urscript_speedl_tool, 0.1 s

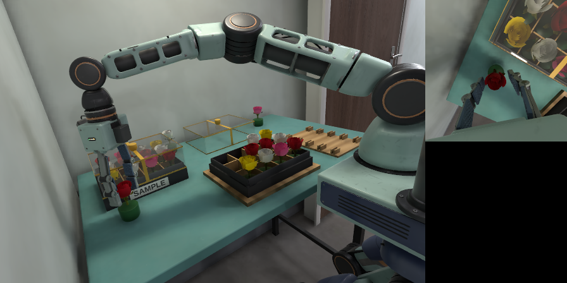R -260 288 500, 0 100 -1, 23 1 97, 64. Base. Camera 371, -4 35 93, 99 12 0

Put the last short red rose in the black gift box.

speedl(in_tool([0.000, -0.001, 0.004, 0.00, 0.00, 0.00]), a=5)
rq_move(186)
set_base([0.000, 0.000, 0.00])
